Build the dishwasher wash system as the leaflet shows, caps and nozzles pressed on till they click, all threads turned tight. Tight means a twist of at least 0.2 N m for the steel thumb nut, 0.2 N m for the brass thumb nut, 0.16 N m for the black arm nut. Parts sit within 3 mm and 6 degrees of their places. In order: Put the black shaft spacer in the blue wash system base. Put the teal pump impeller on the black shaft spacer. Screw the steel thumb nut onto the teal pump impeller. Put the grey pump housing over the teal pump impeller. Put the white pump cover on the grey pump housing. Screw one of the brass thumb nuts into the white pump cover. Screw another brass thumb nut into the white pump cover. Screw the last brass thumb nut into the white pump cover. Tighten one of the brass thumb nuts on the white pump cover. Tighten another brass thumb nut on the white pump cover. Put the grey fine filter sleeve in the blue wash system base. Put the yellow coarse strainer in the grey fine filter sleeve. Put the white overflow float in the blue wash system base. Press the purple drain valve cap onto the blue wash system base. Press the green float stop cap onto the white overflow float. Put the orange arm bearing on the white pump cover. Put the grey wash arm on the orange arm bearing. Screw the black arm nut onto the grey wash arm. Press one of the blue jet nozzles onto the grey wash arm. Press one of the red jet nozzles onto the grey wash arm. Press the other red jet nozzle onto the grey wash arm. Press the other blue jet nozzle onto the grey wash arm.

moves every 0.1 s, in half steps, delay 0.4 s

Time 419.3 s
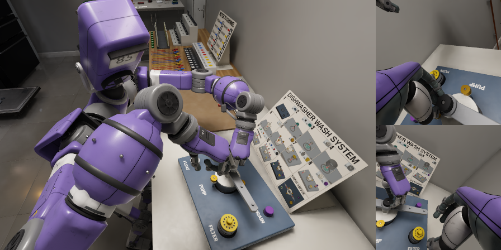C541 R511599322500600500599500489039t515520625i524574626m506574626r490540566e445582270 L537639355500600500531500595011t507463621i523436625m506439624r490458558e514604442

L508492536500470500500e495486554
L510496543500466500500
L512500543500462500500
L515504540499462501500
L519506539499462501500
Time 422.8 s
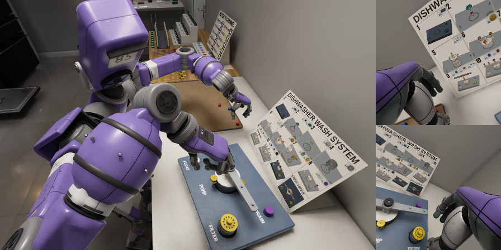C541 R511599322500600500599500489039t515520625i524574626m506574626r490540566e445582270 L561647432500600499406500466044t515483624i523424625m506424625r490460566e497600488

L498510547501464499500
L497510546503462500500
L495508544501462501500
L495508544500464500500e499498501
L494510546500462500500
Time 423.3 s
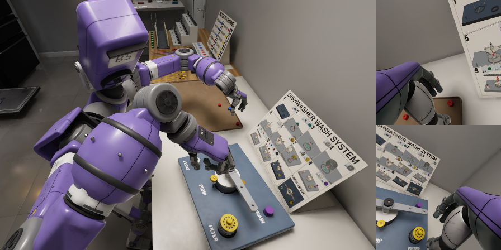C541 R511599322500600500599500489039t515520625i524574626m506574626r490540566e445582270 L561650446500600499426500433044t515483624i523424625m506424625r490460566e495602490

L493510544500462500500
L495508533500472500500
L498504517500486500500
hold
hold
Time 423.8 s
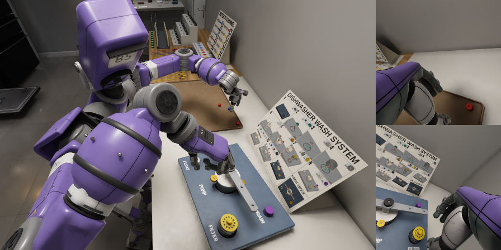C541 R511599322500600500599500489039t515520625i524574626m506574626r490540566e444582270 L559653458500600500454500411044t515483624i523424625m506424625r490460566e495603490

L499504516500484500500
L501508535500468500500
L504510544500462500500
L507510546500462500500
L510510546501462501500
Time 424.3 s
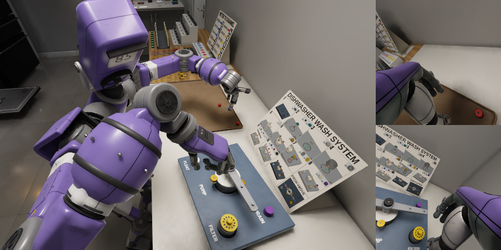C541 R511599322500600500599500489039t515520625i524574626m506574626r490540566e444582270 L559653462500600500464500407044t515483624i523424625m506424625r490460566e495604490

L510510546501462501500e512500487
L508510545500462500500e511498488
L508508545501462499500
L510508543501464499500
L510512543500464500500
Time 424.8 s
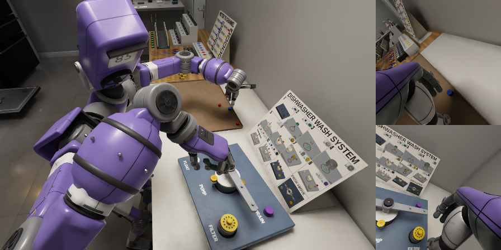C541 R511599322500600500599500489039t515520625i524574626m506574626r490540566e444582270 L560656473500600500495500400044t515483624i523424625m506424625r490460566e496605489

L506522532500472500500
L503528521500482500500
L502518510501492499500
hold
hold
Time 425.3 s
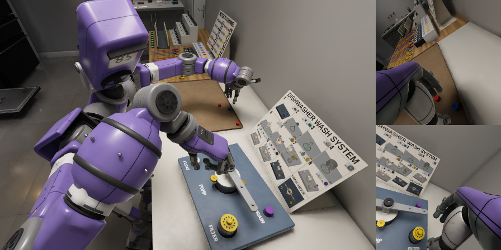C541 R511599322500600500599500489039t515520625i524574626m506574626r490540566e445582270 L563659486500600499533499406044t515483624i523424625m506424625r490460566e500607484

hold
L500530500t500497500i500502500m500502500
L500556500t500495500i500504500m500504500
L500560500t500495500m500504500
L500546500t500496500i500504500m500504500
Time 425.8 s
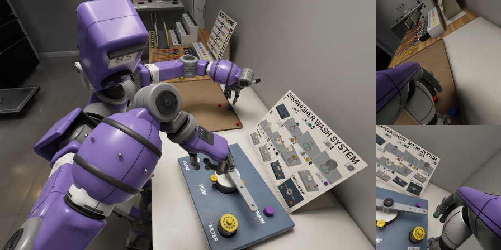C541 R511599322500600500599500489039t515520625i524574626m506574626r490540566e445582270 L563662488501600500538500408044t515483624i523424625m506424625r490460566e500608483

L500536500t500496500i500504500m500504500
L499524501
L500512500t500497499i500501500
Lt501488497i500505499m500505498r500500498
Lt500499500i500499500m500501500r501500500
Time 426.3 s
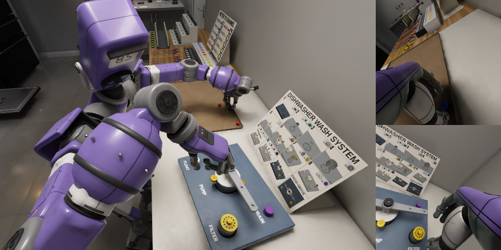C541 R511599322500600500599500489039t515520625i524574626m506574626r490540566e445582270 L563674488500600500538500407035t515478624i523428625m506428625r490460566e501614481

Lt501493499i500503500m500504500r500500499
Lt499506502i500499501m500498502r500500501
Lt500500501i500502501m500502501
Lt499499501i500504500m500504500
Lt500496500i500505500m500506500
